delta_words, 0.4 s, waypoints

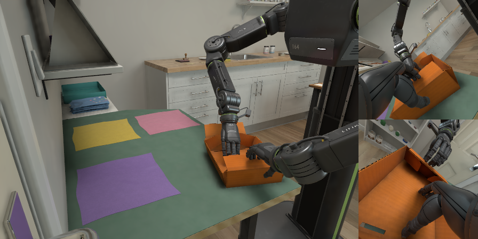R 187 422 707, -1 100 0, -3 0 -100, 81, tips 12 -11 103, 18 89 104, 3 91 105, -10 90 103, -23 86 87. L 238 373 567, -8 90 43, 15 44 -89, 49, tips 13 -9 104, 18 -69 106, 3 -73 106, -10 -70 102, -23 -71 92. Base. Camera 435, 0 37 93, 100 1 0

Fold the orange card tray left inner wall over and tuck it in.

R right 1 down 6 tipaway 1 close 1t501501501i500500500m500502501r500500500l500501500 L left 1 down 5 near 1 tipnear 1 close 16t500500500i500500500m500513498r500499500l500500500 B500500500
